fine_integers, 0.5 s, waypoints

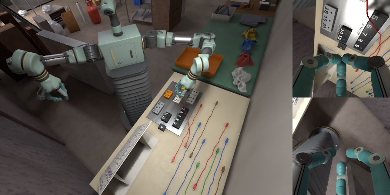R 366 -371 427, 0 0 -100, -65 -76 0, 23, tips 0 -20 147, 17 9 146, -17 9 146. L 432 281 252, 0 -40 -92, -3 92 -40, 2, tips 0 11 143, 7 -4 142, -7 -4 142. Base. Camera 899 9 947, -59 7 -80, 25 96 -10
36569,-37124,42750,-29482,10783,55,2255,0,-1971,14685,1656,947,14638,-1653,945,14643,43184,28138,25211,415,-30700,6392,208,0,1074,14284,737,-386,14193,-718,-367,14207,0,0,0

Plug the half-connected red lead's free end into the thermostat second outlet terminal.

36511,-37136,42775,-29465,10779,54,2303,0,-1980,14684,1682,973,14652,-1678,971,14656,47873,28095,23022,-5446,-30380,2920,1888,0,1779,14601,1518,-867,14628,-1562,-880,14638,2,-3,-5
